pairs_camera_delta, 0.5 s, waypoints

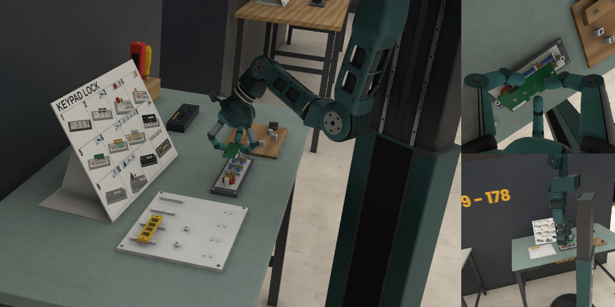R 13 -16 1684, -3 79 61, 97 -13 22, 38, tips 0 -32 137, 18 10 134, -25 15 137. Base. Camera 744, 9 -91 -40

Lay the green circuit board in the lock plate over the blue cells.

position x=+9 y=+19 z=+38 rotation rx=+0.6 ry=-0.5 rz=-0.7 grip=-15 thumb thumb_x=+0 thumb_y=+5 thumb_z=-2 index index_x=+0 index_y=+0 index_z=+0 middle middle_x=+7 middle_y=-4 middle_z=-3 | base forward=+0 left=+0 turn_left=+0.0
